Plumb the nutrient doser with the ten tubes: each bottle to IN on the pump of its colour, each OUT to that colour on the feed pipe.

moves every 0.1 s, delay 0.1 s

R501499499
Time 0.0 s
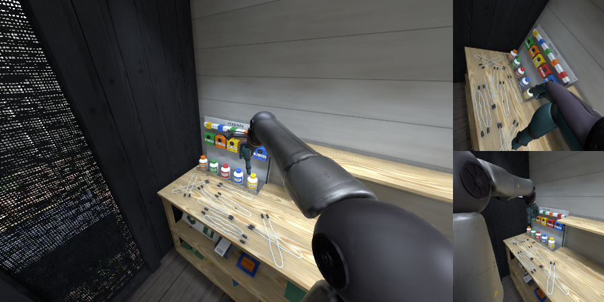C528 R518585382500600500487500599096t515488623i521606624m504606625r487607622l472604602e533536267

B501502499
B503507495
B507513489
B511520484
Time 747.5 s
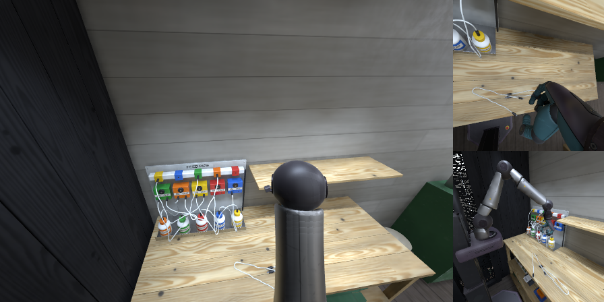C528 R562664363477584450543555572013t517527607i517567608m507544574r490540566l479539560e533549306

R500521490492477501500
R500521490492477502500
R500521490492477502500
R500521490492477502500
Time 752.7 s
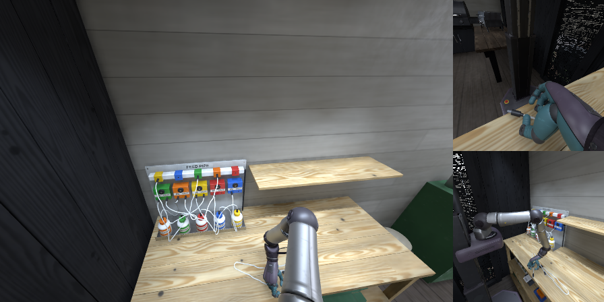C528 R566743332542585468439500421013t517527607i517567608m507544574r490540566l479539560e567620339

hold
hold
R509509494500496500500
R518518489500493500500
R518522488500493500500
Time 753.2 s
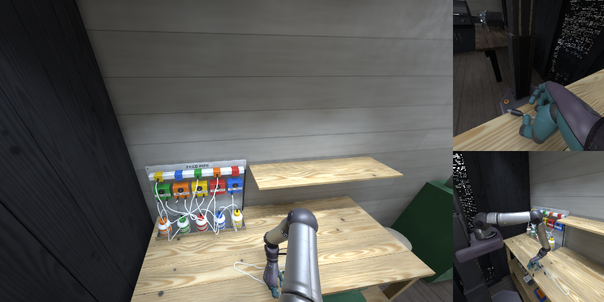C528 R566744332542585468440500420013t517527607i517567608m507544574r490540566l479539560e567622339

R513518491
R506512495
R502506498
R500503499
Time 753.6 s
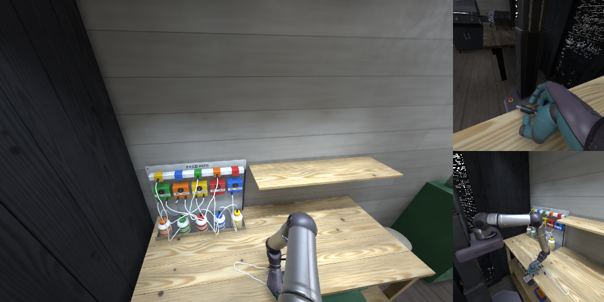C528 R571751329544585471445500417013t517527607i517567608m507544574r490540566l479539560e568627339

hold
hold
Rt500505500i500495500
hold
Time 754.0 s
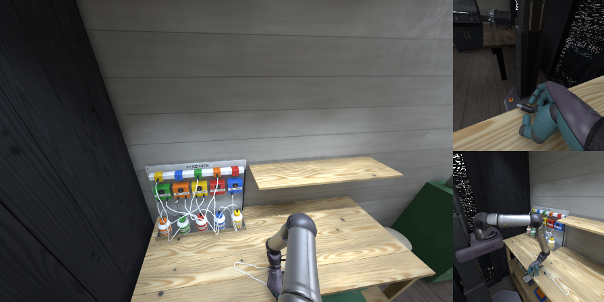C528 R572752329544585471445500417013t517527607i517567608m507544574r490540566l479539560e568628339

hold
Ri501495500
Rt500501500i501495500
Rt500501500
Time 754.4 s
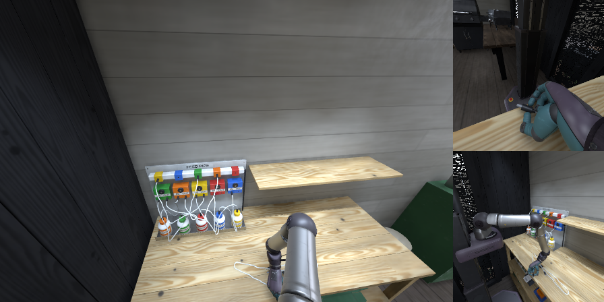C528 R571752329544585471445500417005t517532607i518562608m507544574r490540566l479539560e568628339

Ri500499500
Rt501507496i501492496m500500499r500500499l500500499
Rt502516491i503485490m500500497r500500497l500500497
Rt503522487i505479486l501500497
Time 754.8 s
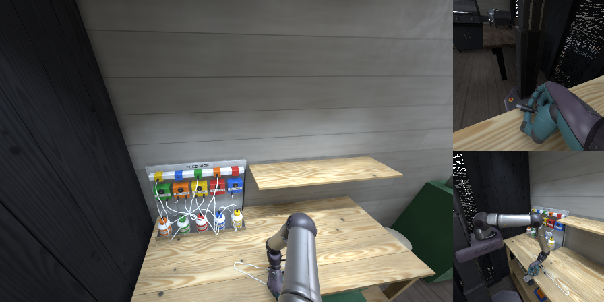C528 R571752329544585471445500417003t517533606i518558608m507544574r490540566l479539560e568628339

R500498499m500500497r500500497
R500493499m500500497r500500497l501501498
R500485499t502517491i504484490m500500497l501500498
R500473499t501512493i502487492m500500497r500500497l500500498
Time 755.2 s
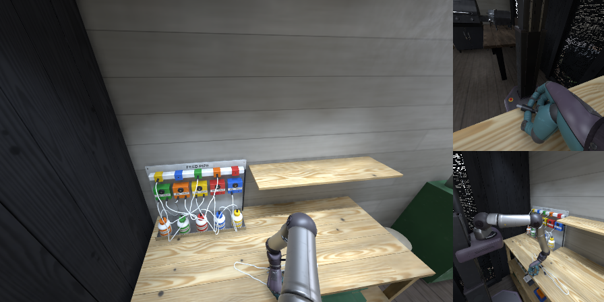C528 R571751329544585471445500417001t518535606i518557608m507544570r490540562l479540556e568627339

R500465499t501509495i502490495m500500497r500500497l500500498
R500471499m500500497l500500498
Rm500500497r500501497l500501498
hold
